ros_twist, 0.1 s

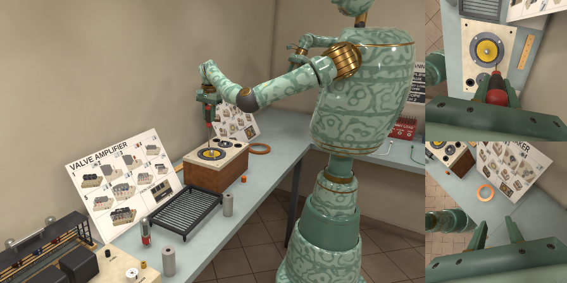R 404 -390 393, 24 38 -89, 83 -55 -1, 40. L 536 252 294, 1 0 -100, 100 -6 1, 29. Base. Camera -181 1318 735, 50 -77 -40, -84 -55 0

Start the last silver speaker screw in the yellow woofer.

right_twist: {linear: {x: 0.000, y: 0.000, z: 0.000}, angular: {x: 0.00, y: 0.00, z: 0.00}}
right_gripper: {position: 0.040}
left_twist: {linear: {x: 0.000, y: 0.000, z: 0.000}, angular: {x: 0.05, y: -0.03, z: -2.25}}
left_gripper: {position: 0.000}
cmd_vel: {linear: {x: 0.000, y: 0.000}, angular: {z: 0.00}}
